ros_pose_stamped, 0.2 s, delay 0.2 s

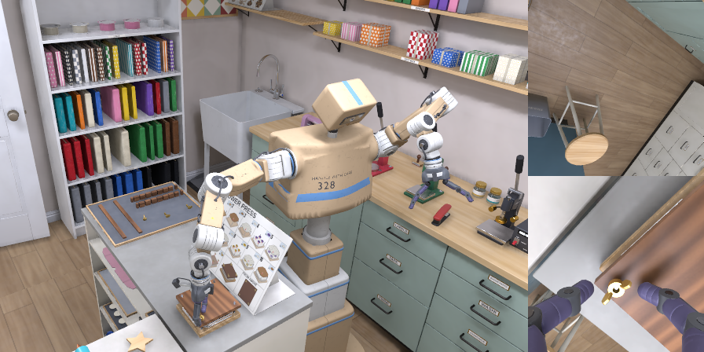R 305 -667 941, 0 0 -100, -80 61 1, 40, tips 0 -29 146, 0 28 147. L 419 205 1193, 41 7 -91, 68 63 36, 126, tips 0 101 127, 0 -100 130. Base. Camera 1305 -1050 2031, -76 44 -48, 48 88 5
right_pose: {position: {x: 0.3052, y: -0.6670, z: 0.9407}, orientation: {x: 0.444, y: -0.896, z: -0.003, w: 0.001}}
right_gripper: {position: 0.0403}
right_thumb: {thumb_x: 0.0000, thumb_y: -0.0288, thumb_z: 0.1456}
right_index: {index_x: 0.0000, index_y: 0.0281, index_z: 0.1465}
left_pose: {position: {x: 0.4194, y: 0.2046, z: 1.1927}, orientation: {x: 0.411, y: 0.886, z: 0.124, w: 0.177}}
left_gripper: {position: 0.1261}
left_thumb: {thumb_x: 0.0000, thumb_y: 0.1011, thumb_z: 0.1270}
left_index: {index_x: 0.0000, index_y: -0.0999, index_z: 0.1302}
base: {forward: 0.0000, left: 0.0000, turn_left: 0.000}

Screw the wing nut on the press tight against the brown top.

right_pose: {position: {x: 0.3051, y: -0.6666, z: 0.9410}, orientation: {x: 0.787, y: -0.618, z: -0.002, w: 0.000}}
right_gripper: {position: 0.0410}
right_thumb: {thumb_x: 0.0000, thumb_y: -0.0290, thumb_z: 0.1455}
right_index: {index_x: 0.0000, index_y: 0.0282, index_z: 0.1466}
left_pose: {position: {x: 0.4194, y: 0.2047, z: 1.1928}, orientation: {x: 0.410, y: 0.886, z: 0.123, w: 0.177}}
left_thumb: {thumb_x: 0.0000, thumb_y: 0.1006, thumb_z: 0.1264}
left_index: {index_x: 0.0000, index_y: -0.1019, index_z: 0.1288}
base: {forward: 0.0001, left: 0.0000, turn_left: 0.000}
